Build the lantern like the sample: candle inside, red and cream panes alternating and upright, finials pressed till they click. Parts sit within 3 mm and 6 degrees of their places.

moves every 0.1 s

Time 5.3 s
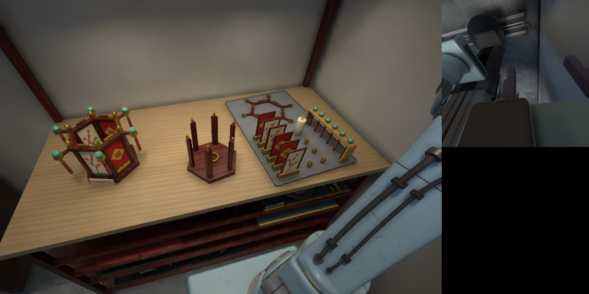C546 R627599323500600500597500525072e561520285

R500500500500500500476
R494500508
R484500520
R474500532
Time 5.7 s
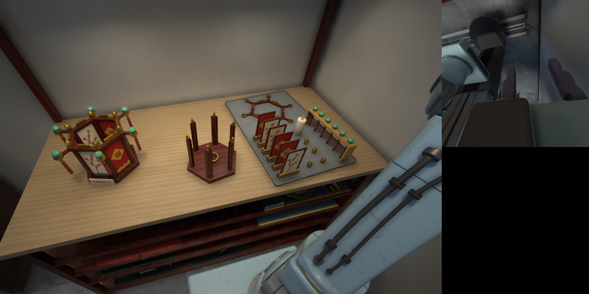C546 R622599329500600500597500525048e560520285

R468500539
R465500543
R465500544
R465500543
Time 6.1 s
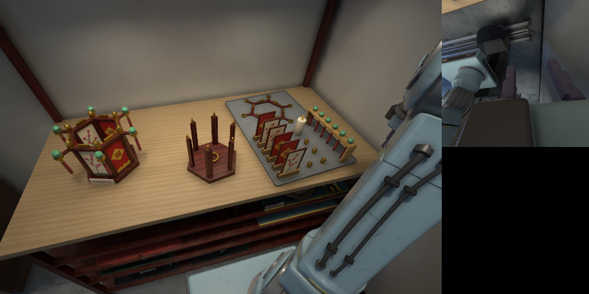C546 R609599345500600499597500525048e557520290

R465500543
R465501543
R465501543
R465500543
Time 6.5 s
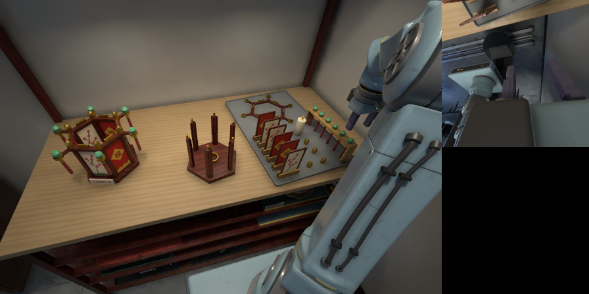C546 R594599364500600499597500525048e557521297

R465500544
R465501543
R465500543501499500500
R468500539
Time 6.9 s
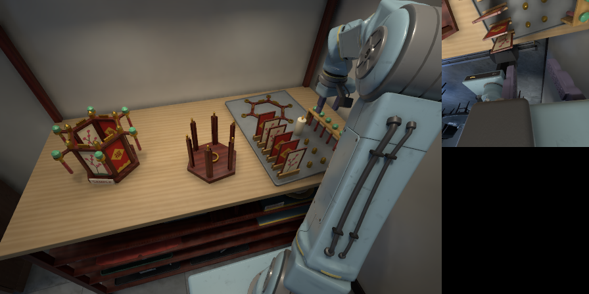C546 R578599383500600500597500525048e556525309

R472500534
R481500523e502508516
hold
R500500501
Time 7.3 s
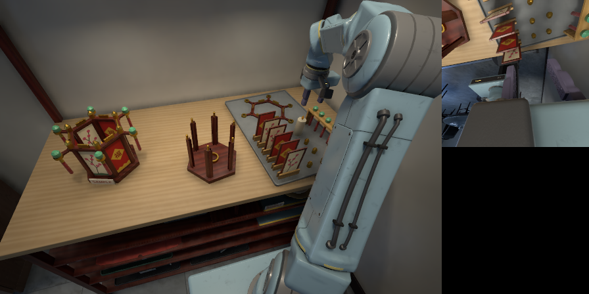C546 R570599394500600500597500526048e556529316

hold
hold
R501498499
R501491499e500491500
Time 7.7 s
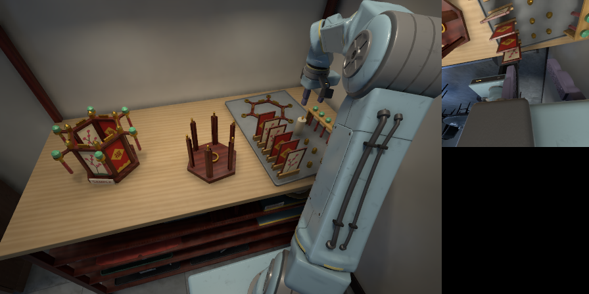C546 R570599394500600500597500526048e557528316

R500482500e500482500
R500476500e499478500
R500476500e499479500
R500477500e500479500
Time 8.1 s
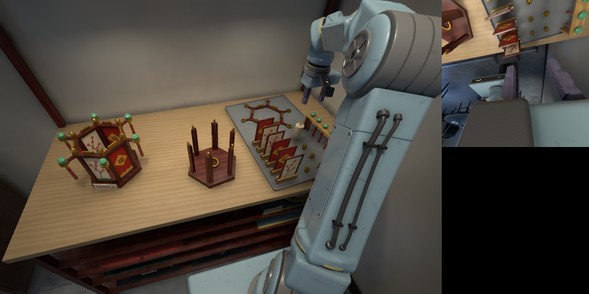C546 R570597394500600500597500526048e556529316

R500479500e501479500
R500484500e501480501
R500491500e501485502
Re500494501
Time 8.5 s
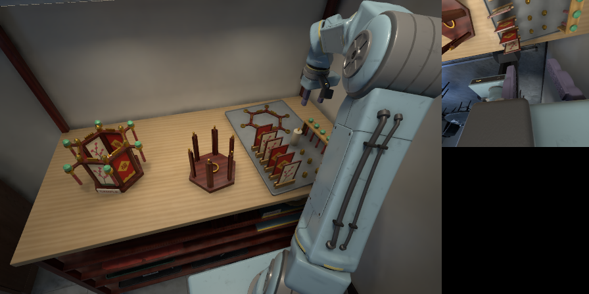C546 R570599394500600500597500526048e557529316

hold
hold
hold
hold
B500496500
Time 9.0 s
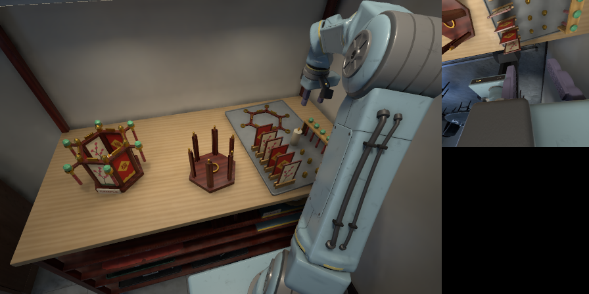C546 R570599394500600500597500526048e556528316

B500484500
B500469500
B499456500
B499448500
